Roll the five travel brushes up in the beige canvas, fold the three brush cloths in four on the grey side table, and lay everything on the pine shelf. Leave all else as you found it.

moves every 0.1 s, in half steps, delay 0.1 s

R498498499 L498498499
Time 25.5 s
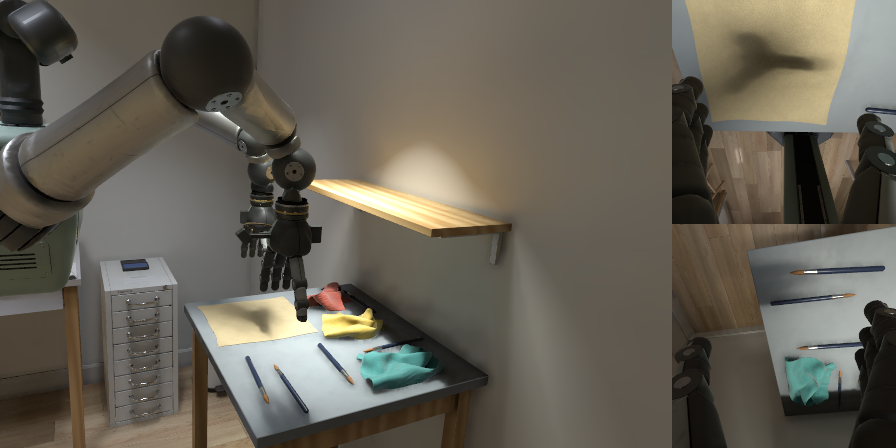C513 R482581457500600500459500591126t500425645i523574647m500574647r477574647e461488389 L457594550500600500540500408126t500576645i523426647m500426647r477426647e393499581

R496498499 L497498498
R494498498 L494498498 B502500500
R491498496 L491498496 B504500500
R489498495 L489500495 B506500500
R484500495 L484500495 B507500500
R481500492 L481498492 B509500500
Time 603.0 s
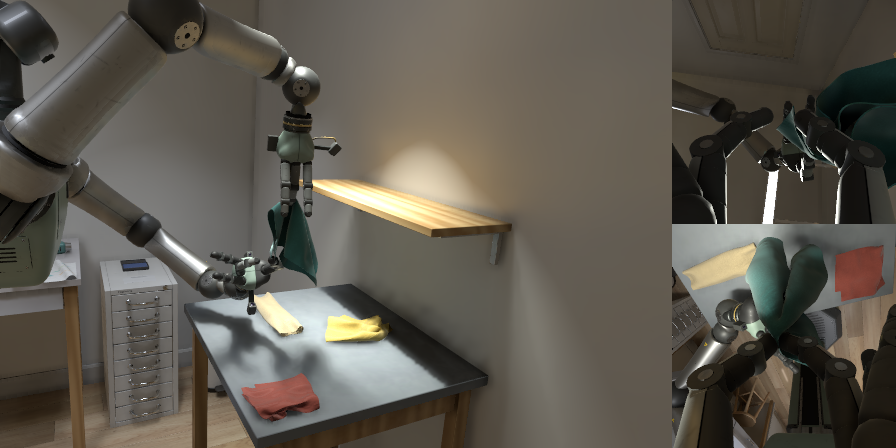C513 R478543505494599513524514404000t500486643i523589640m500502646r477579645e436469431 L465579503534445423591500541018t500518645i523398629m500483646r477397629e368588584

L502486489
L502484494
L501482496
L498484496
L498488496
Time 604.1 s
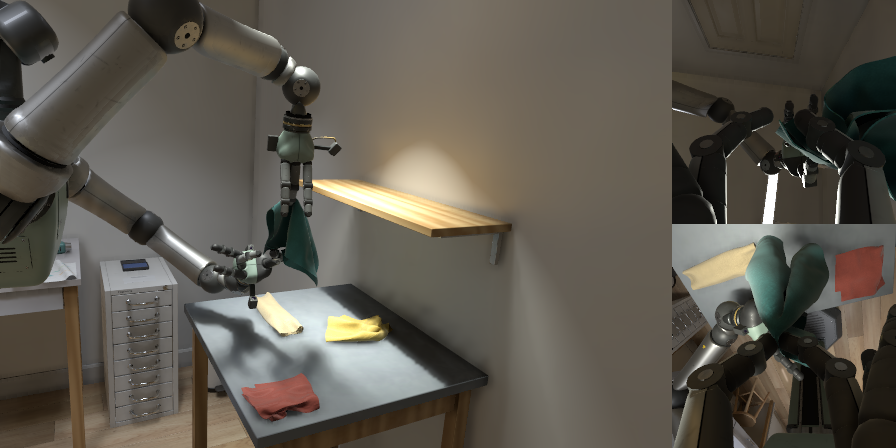C513 R478543505494599513524514404000t500486643i523589640m500502646r477579645e436469431 L466574500534445423591500540018t500518645i523398629m500483646r477397629e370587585

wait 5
L495496504
L492496509
L490496512e497492508
L489494510
L492496505
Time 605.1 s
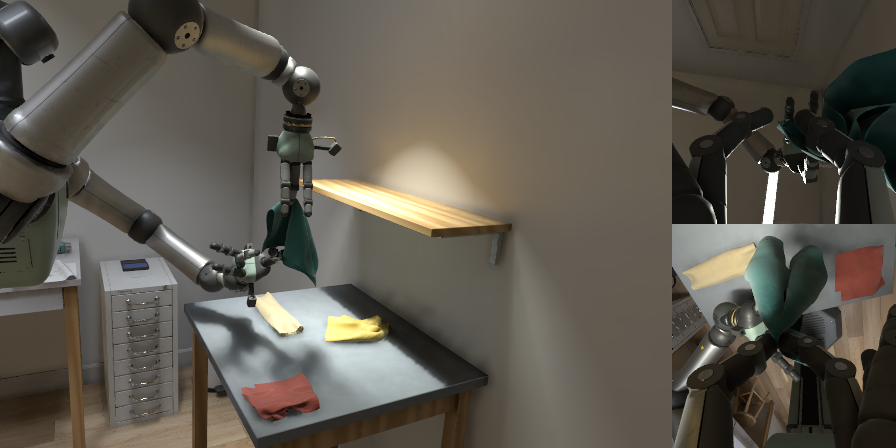C513 R478543505494599513524514404000t500486643i523589640m500502646r477579645e436469431 L465574502534445423591500540018t500518645i523398629m500483646r477397629e369586587

hold
L498498499
hold
hold
Lt500497500m500502500
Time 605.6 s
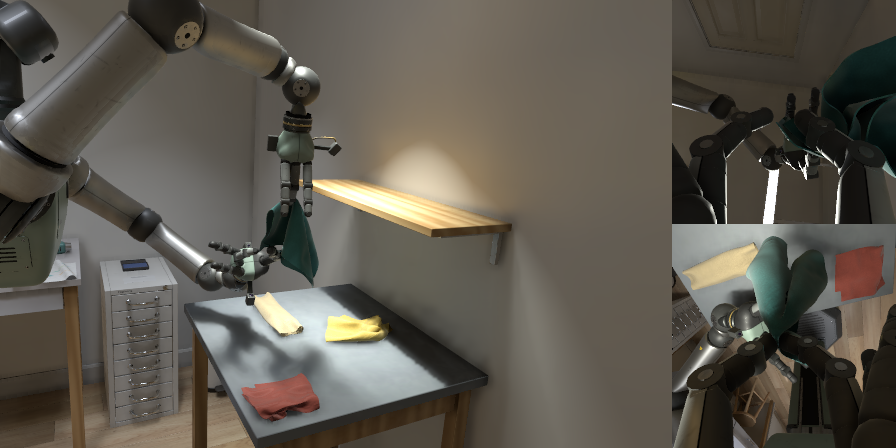C513 R478543505494599513524514404000t500486643i523589640m500502646r477579645e436469431 L464574503534445423591500540018t500518645i523398629m500483646r477397629e368585587

Lt500496500m500504500
hold
Lt500496500m500504500
Lt500496500m500504500
Lt500496500m500504500
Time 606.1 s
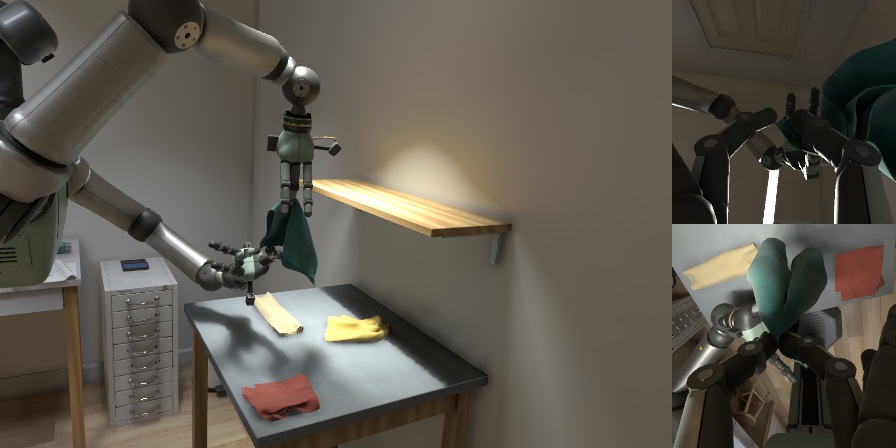C513 R478543505494599513524514404000t500486643i523589640m500502646r477579645e436469431 L464574503534445423591500540010t500515645i523398629m500487646r477397629e368585587

Lt500496500m500504500
Lt500496500m500504500
Lt500496500m500504500
Lt500496500m500504500
Lt500496500m500504500
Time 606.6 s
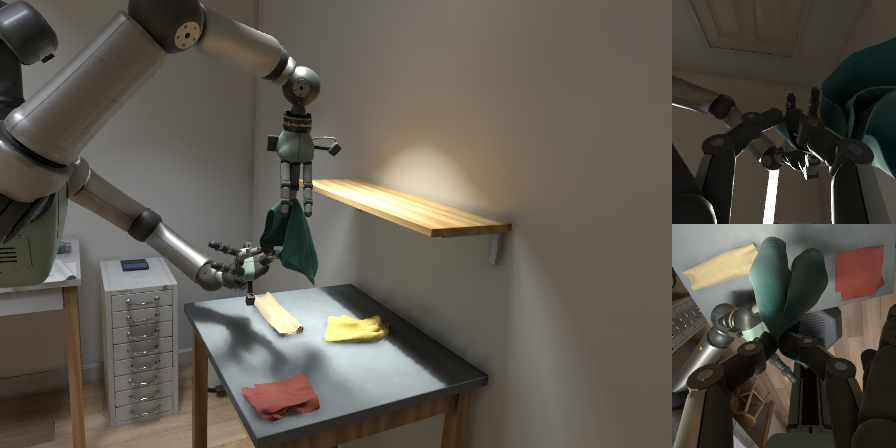C513 R478543505494599513524514404000t500486643i523589640m500502646r477579645e436469431 L464574503534445423591500540000t500510645i523398629m500492646r477397629e368585587

Lt500496500m500505500
Lt500495500m500505500
Lt500495500m500506499
Lt500498499m500504498
Lt500489494i500502502m500519490r500502501
Lt500479488i500505504m500532480r500505504
Lt500473483i500506505m500540471r500506505
Li500506505r500506505
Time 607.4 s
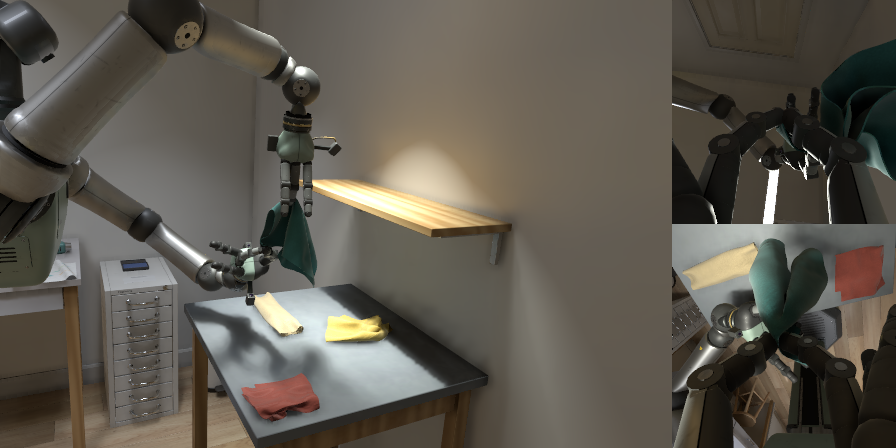C513 R478543505494599513524514404000t500486643i523589640m500502646r477579645e436469431 L464574503534445423591500540000t500506645i523399631m500494647r477400631e368585587

Li500506505r500506505
Li500507505r500506505
Lt500475485i500507505r500507505
Li500507504r500507504
Li500507504r500504503
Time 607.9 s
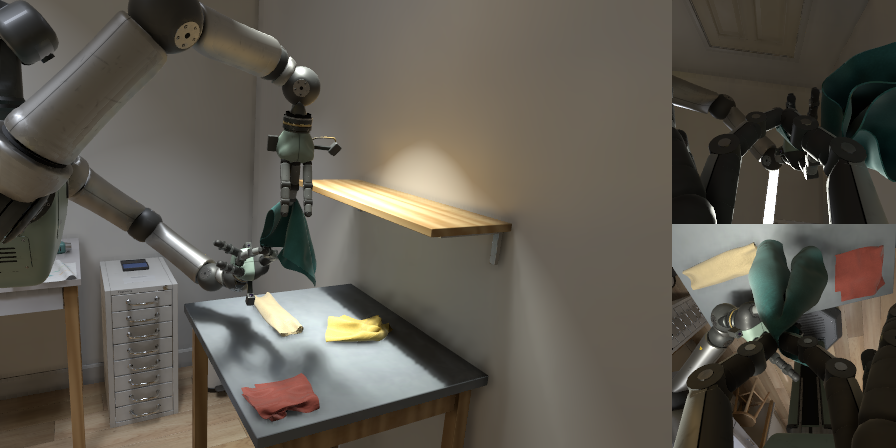C513 R478543505494599513524514404000t500486643i523589640m500502646r477579645e436469431 L464574503534445423591500540000t500505644i523409638m500494647r477408638e368585587

Li500507504r500504503
Li500507504r500505503
Li500507504r500501500
Lr500498499
Lr500500499
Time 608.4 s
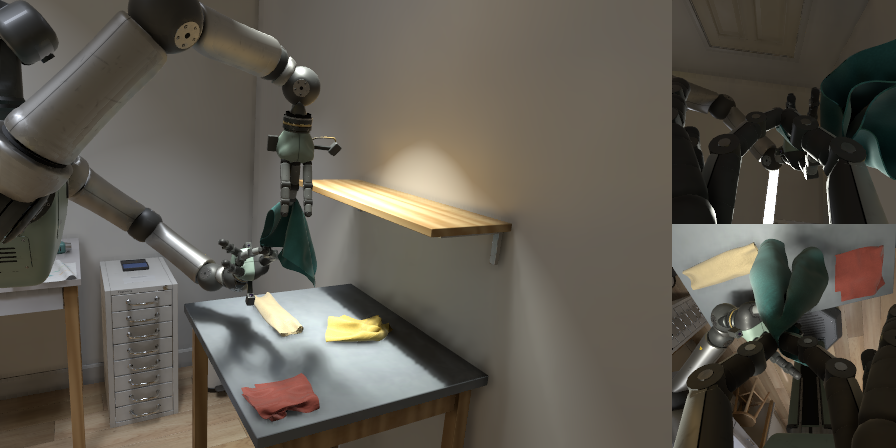C513 R478543505494599513524514404000t500486643i523589640m500502646r477579645e436469431 L464574503534445423591500540000t500505644i523417643m500494647r477415643e368585587

Lr500503501
Lr500502501
Lr500504502
Lr500505502
Lr500504502
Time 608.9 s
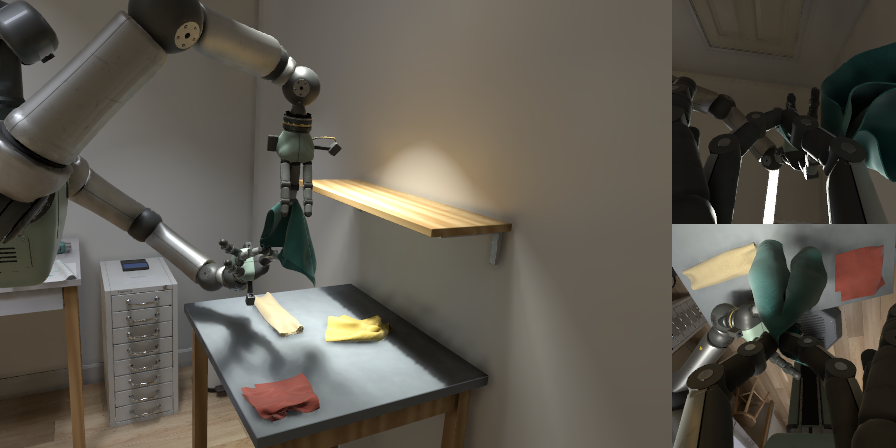C513 R478543505494599513524514404000t500486643i523589640m500502646r477579645e436469431 L464574503534445423591500540000t500505644i523421645m500494647r477417643e368585587

L498500499t500476485m500539472
L495512504503502499500t500485491i500494496m500528482r500494497
L489528510506502502500t500503498i500487492m500505495r500486492
L485540516511504502500t500516500i500479486m500487499r500486492
L482544524515506503500t500516501i500482488m500485500r500487491
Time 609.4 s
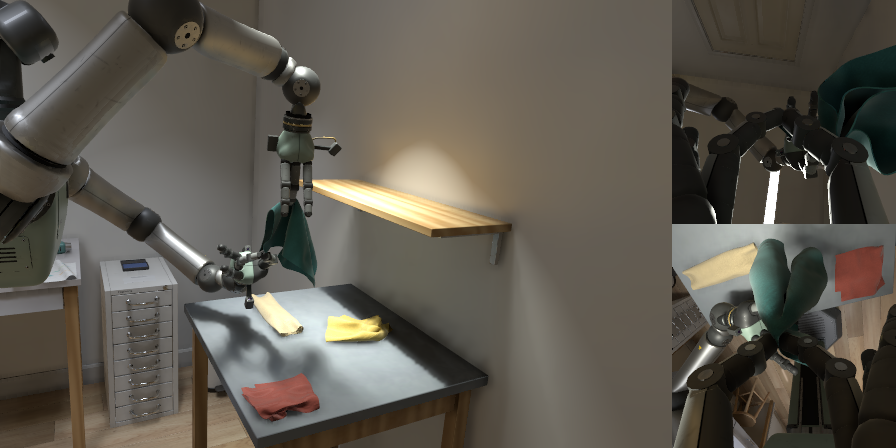C513 R478543505494599513524514404000t500486643i523589640m500502646r477579645e436469431 L463578504533448421592500539000t500507644i523414641m500494646r477412640e367585588

R497498498500496500500 L484538532517506504500t500514501i500487490r500491493
R495498497500494500500 L485530538517508504500m500492501r500495496
R493498496501490498500 L482528546520510506500r500495496
R490500493501486498500 L483522551523510505500
R487498491500482500500 L486520555523510505500r500496496
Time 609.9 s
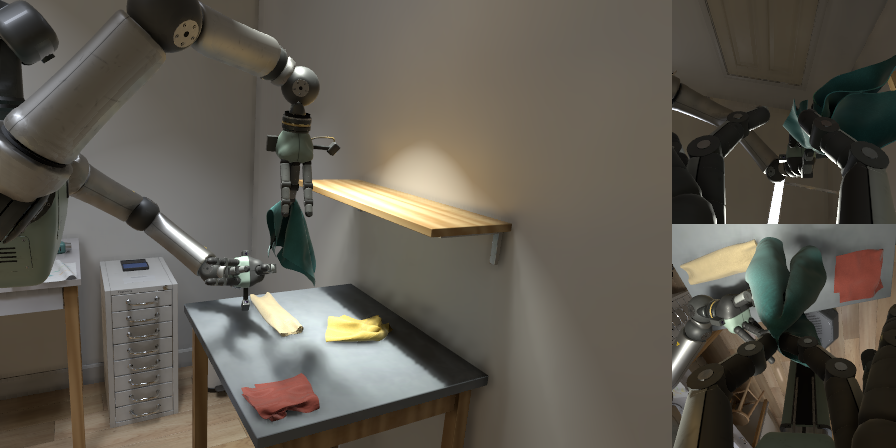C513 R477543505494599512529514405000t500486643i523589640m500502646r477579645e436469430 L458588515529463412595497532025t500522645i523398629m500480647r477401632e364579594

R487498491500480500500 L488516554523510505500
R486498493500478500500 L489512553523510505500
R486500493500478500500 L490510548521508504500r500496496
R487500491500478500500 L493506541520508506500r500496496
R487498491500480500500e503504502 L496504536518508505500
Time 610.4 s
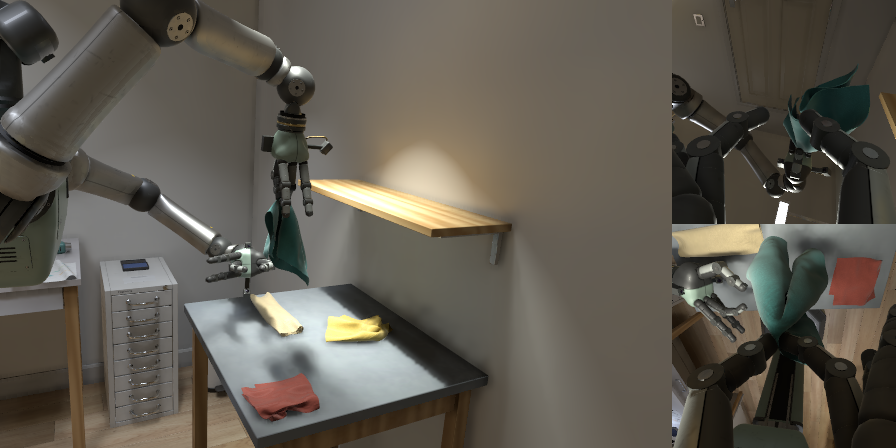C513 R473544503492599511547513413000t500486643i523589640m500502646r477579645e434467429 L455593530523483404597496524026t500523645i523398629m500479647r477401633e362566601

R487496491500480500500e508506503 L500502533518508505500
R488498492502478501500 L503502533518508505500
R488500492502478501500 L504500531517508504500
R487500491500478500500 L505500529517508504500r500496496
R485498490500478500500 L505500529517508504500
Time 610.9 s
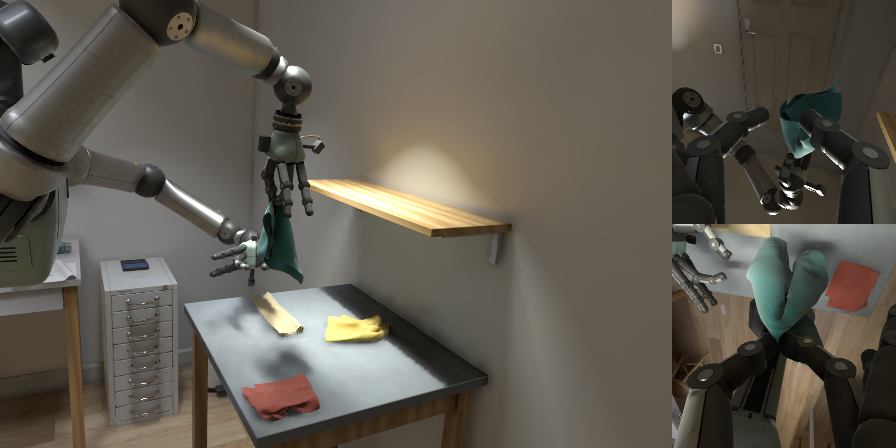C513 R470544502489599509564514424000t500486643i523589640m500502646r477579645e434467428 L456595539516500401599498516026t500523645i523398629m500479647r477401633e365556604

R484498492500478500500 L509500527517506504500
R487498491500476500500e503504507 L511500524517506504500
R487500491500476500500e505506508 L512498522515506503500r500496496
R488500492500478500500 L513498520513506502500
R487498494500480500500 L512498515512506503500
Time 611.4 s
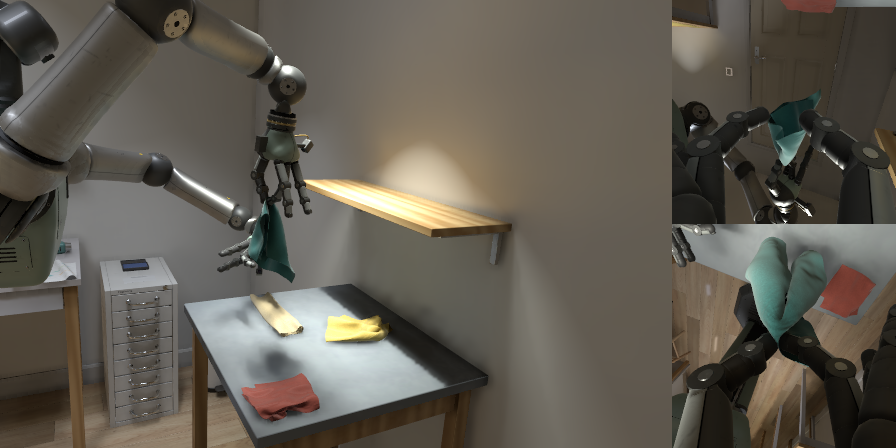C513 R467544500488599506579514440000t500486643i523589640m500502646r477579645e433467428 L459595547510515402599499510026t500523645i523398629m500479647r477402633e371547603

R488498492500484500500 L509498508509504504500
R492498495500488500500 L507496504506502502500r500496496
R496498495
hold
Lr500494494
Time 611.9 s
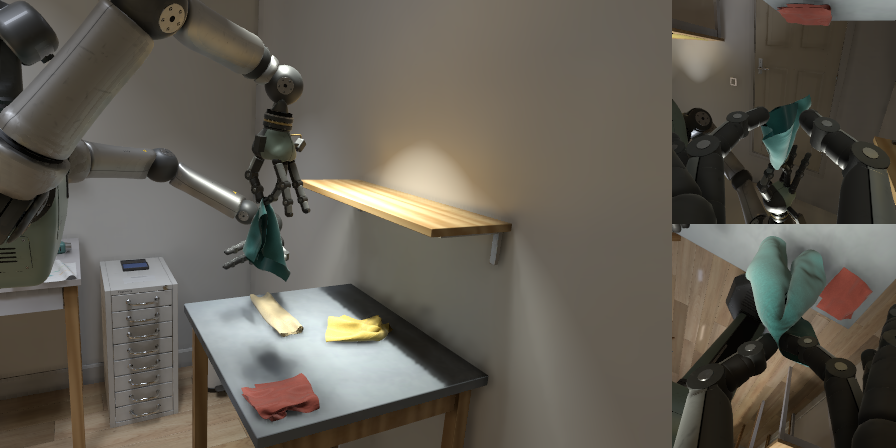C513 R465544500487599505585513449000t500486643i523589640m500502646r477579645e431465428 L461595550507521402600500507026t500523645i523398629m500479647r477402633e375543601

hold
hold
Lr500496496
hold
hold
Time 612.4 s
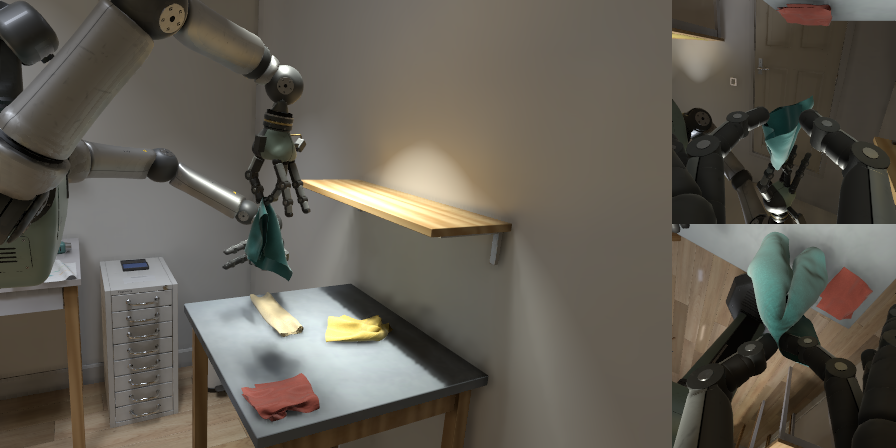C513 R465544500487599505585513449000t500486643i523589640m500502646r477579645e431465428 L461595549507521402600500507026t500523645i523398629m500479647r477401632e375543601

hold
hold
Lr500496496
hold
hold
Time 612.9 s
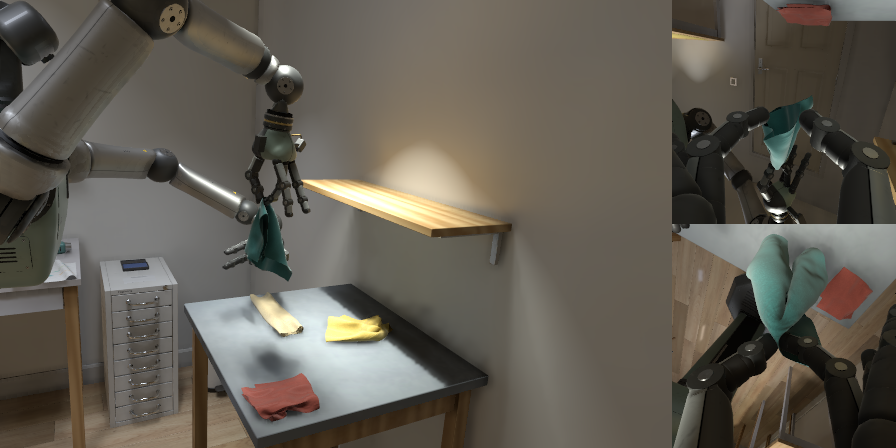C513 R465544500487599505585513449000t500486643i523589640m500502646r477579645e431465428 L461595549507521402600500507026t500523645i523398629m500479647r477402633e375543601

hold
Lr500496496
hold
hold
hold
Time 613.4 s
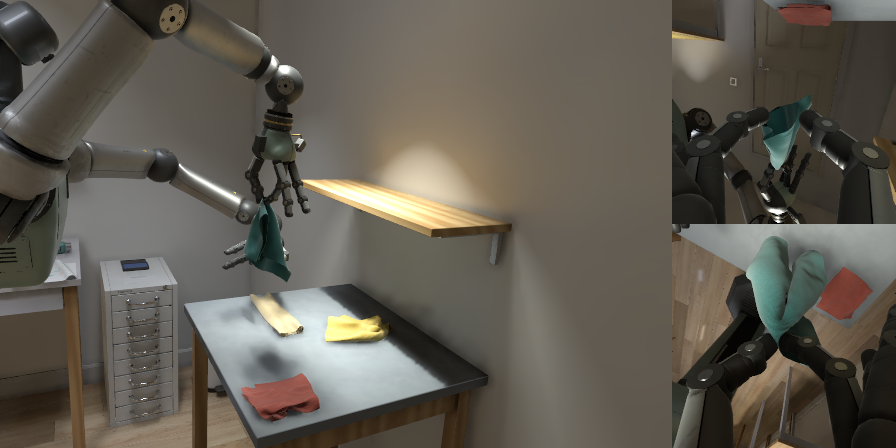C513 R465544500487599505585513449000t500486643i523589640m500502646r477579645e431465428 L461595549507521402600500507026t500523645i523398629m500479647r477402633e375543601

Lr500494494
hold
hold
Lr500496496
L502500489497504501500
L508500481493506500500
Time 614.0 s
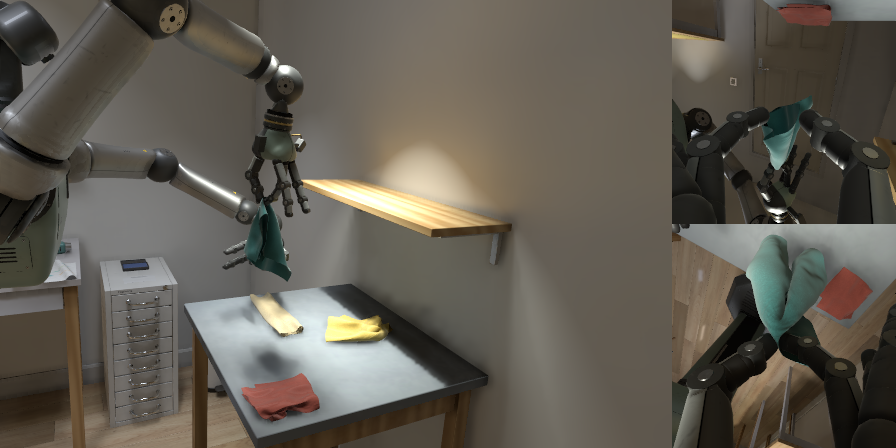C513 R465544500487599505585513449000t500486643i523589640m500502646r477579645e431465428 L461595549507521402600500507026t500523645i523398629m500479647r477401632e375543601

L514498471488508500500
L516498465486510500500
L515498462484512499500r500496496
L516496465486510500500
L514494464487510501500
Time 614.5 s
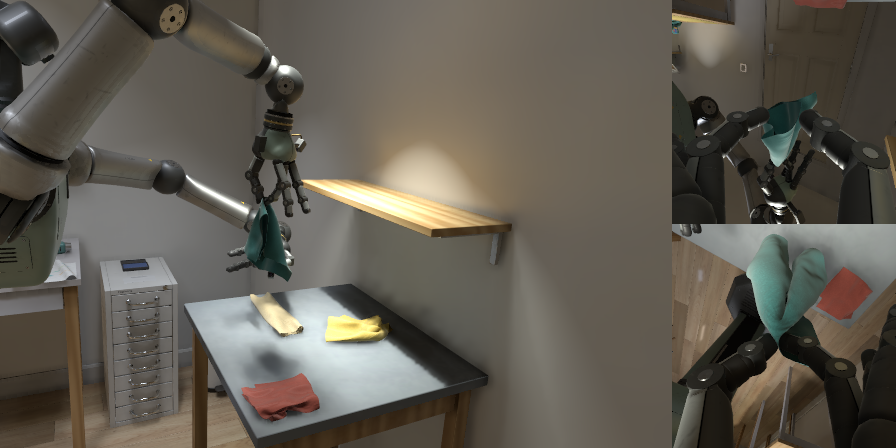C513 R465544500487599505585513449000t500486643i523589640m500502646r477579645e431465428 L464595542499510400600500499026t500523645i523398629m500479647r477402633e383552595

L513492465488508500500
L514492464490506501500r500496496
L513492465493506500500
L512490467493504500500
L512492467496502499500
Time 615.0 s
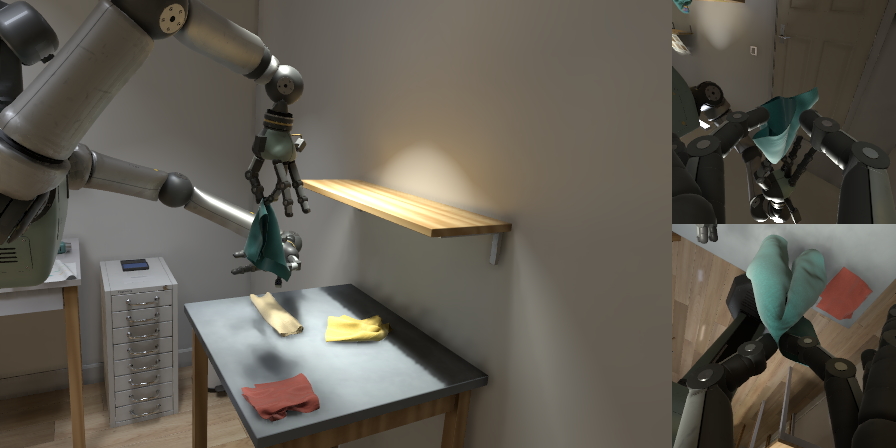C513 R465544500487599505585513449000t500486643i523589640m500502646r477579645e431465428 L469593534491499400600500491026t500523645i523398629m500479647r477402633e390559587

L511490469498502499500r500496496
L506488468r500494494
L502486468
L496484466
L494484470r500496496
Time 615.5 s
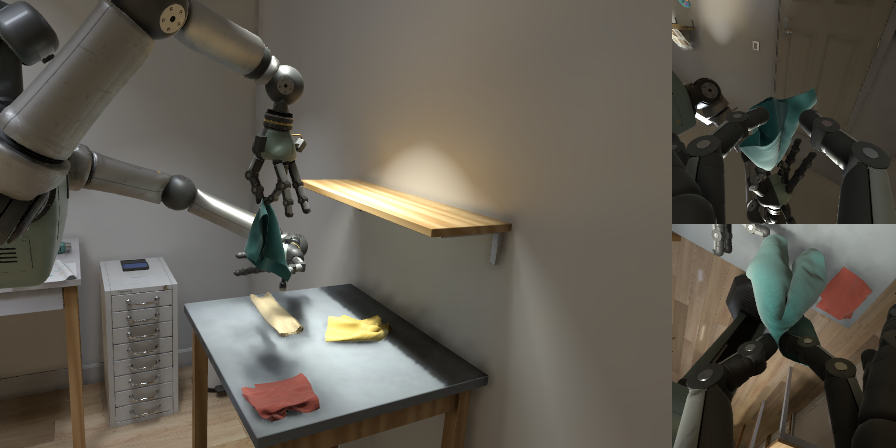C513 R465544500487599505585513449000t500486643i523589640m500502646r477579645e431465428 L471591525489497401599500489026t500523645i523398629m500479647r477401633e393559584

L491486473
L493488478
L494492484
L497494491
Lr500496496
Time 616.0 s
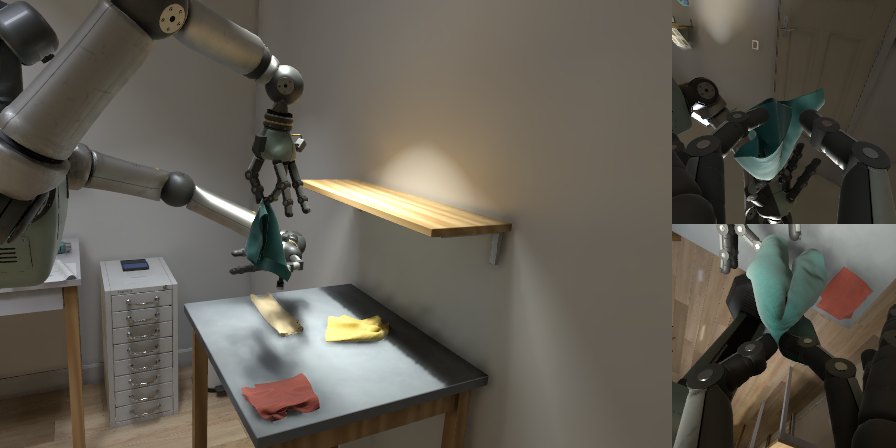C513 R465544500487599505585513449000t500486643i523589640m500502646r477579645e431465428 L470588519489497401599500489026t500523645i523398629m500479647r477402633e392557586

L497498498
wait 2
Lr500496496
Lt500498500m500503500
L499498497t500495500m500506500
hold
L501496496t500495500m500506500
